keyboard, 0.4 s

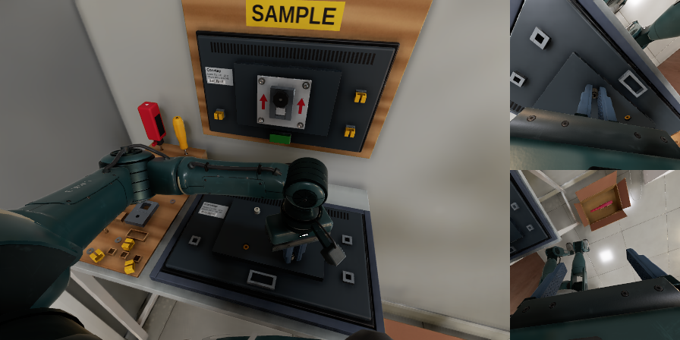R 409 214 35, 0 100 0, 91 0 -41, 110. L 78 464 262, 0 100 0, -97 0 -25, 12. Base. Head 24 41. Camera 531, 0 66 75, 100 0 0

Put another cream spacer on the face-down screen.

L> d1 f2 w1 x5
